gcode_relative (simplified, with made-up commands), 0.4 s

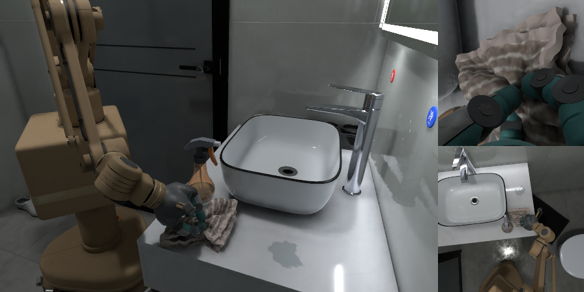R 271 -611 42, 76 -10 -64, -64 8 -77, 10, tips 0 0 113, 20 11 117, -20 12 118. Camera 96 -1112 480, 37 83 -43, 91 -41 0

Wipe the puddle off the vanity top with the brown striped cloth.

G91 G1 X73.8 Y-52.7 Z0.7 A-0.1 B-1.5 C-8.6 S0.0
M100 (middle) 1.1 0.4 -0.4
